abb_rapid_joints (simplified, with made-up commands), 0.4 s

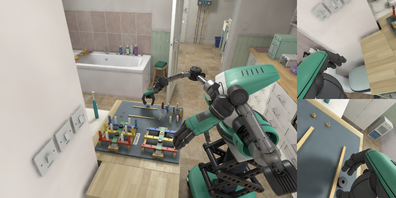R joints 137 76 -113 113 66 -76 64, 561 -360 62, 0 0 -100, 91 -42 0, 38, tips 15 20 124, 24 73 125, 6 73 125, -10 41 66, -22 40 59. L joints 147 65 -75 91 -88 108 -154, 472 346 365, 0 0 -100, -100 0 0, 96, tips 15 12 123, 21 -106 124, 4 -106 125, -13 -107 122, -28 -104 102. Torso joints 133. Base. Camera 671 795 831, -8 -84 -53, -100 9 1
T_ROB_R: MoveAbsJ [136.5,76.1,-113.3,113.2,66.4,-75.6,64.1], v10, fine, tool0;
T_ROB_R: g_MoveTo 38.2;
T_ROB_R: Set_thumb [15.0,20.1,124.1];
T_ROB_R: Set_index [23.7,73.4,125.3];
T_ROB_R: Set_middle [5.9,73.1,124.8];
T_ROB_R: Set_ring [-9.7,40.6,66.2];
T_ROB_R: Set_little [-21.7,39.6,59.4];
T_ROB_L: MoveAbsJ [146.9,64.8,-74.8,90.7,-88.1,108.4,-153.6], v10, fine, tool0;
T_ROB_L: g_MoveTo 96.0;
T_ROB_L: Set_thumb [15.1,12.0,123.1];
T_ROB_L: Set_index [21.1,-105.7,124.2];
T_ROB_L: Set_middle [4.0,-106.2,125.3];
T_ROB_L: Set_ring [-12.5,-106.9,121.5];
T_ROB_L: Set_little [-28.1,-104.4,102.2];
Set_torso [133.2];
Set_base [0.0,0.0,0.0];

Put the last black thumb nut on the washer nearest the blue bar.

T_ROB_R: MoveAbsJ [135.9,77.5,-114.3,112.0,65.0,-74.4,63.3], v60, fine, tool0;
T_ROB_R: g_MoveTo 37.6;
T_ROB_R: Set_thumb [15.1,20.2,124.1];
T_ROB_R: Set_index [23.9,73.6,125.2];
T_ROB_R: Set_ring [-9.7,40.6,65.5];
T_ROB_R: Set_little [-21.6,39.6,59.5];
